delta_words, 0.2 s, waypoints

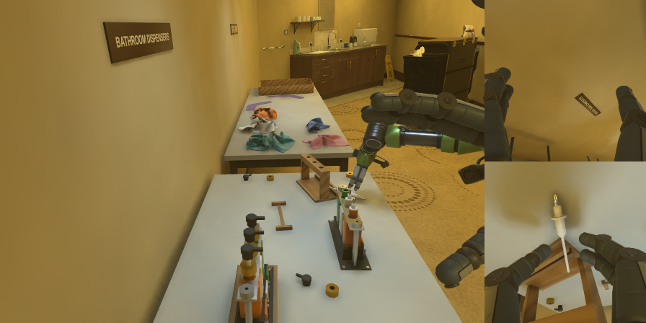R 392 582 1162, -28 96 7, -38 -4 -93, 35, tips 0 -27 145, 12 25 147, -12 26 146. L 139 132 259, -98 8 -19, 19 73 -66, 126, tips 0 75 145, 12 -74 147, -12 -74 147. Base. Camera 653, -2 37 93, 100 7 0

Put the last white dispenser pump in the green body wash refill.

R right 5 down 13 away 3 tipaway 1 tipright 1 close 1t500500500i500500500m500500500 L tipaway 0 B500500500
